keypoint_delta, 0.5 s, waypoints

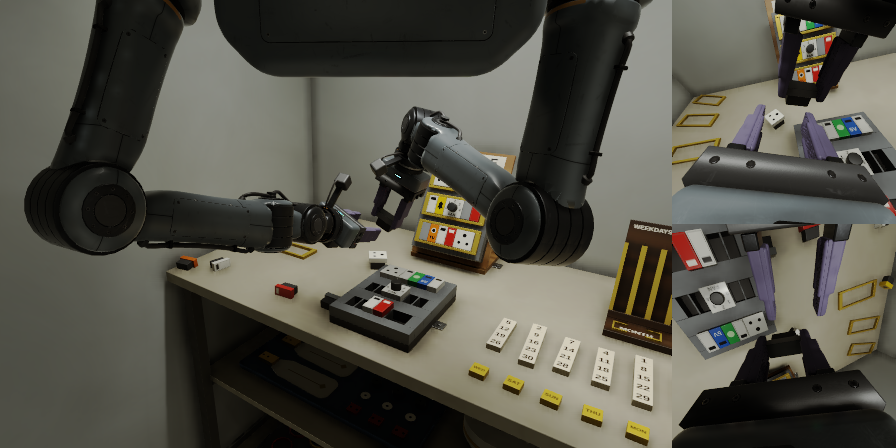R 109 322 901, -27 93 23, -72 -36 59, 44. L 58 339 887, 58 32 75, 66 35 -66, 52. Base. Camera 500, 0 35 94, 100 1 0

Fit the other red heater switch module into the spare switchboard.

R511529465529499486518526390 L435439532429608445402638439 B500500500
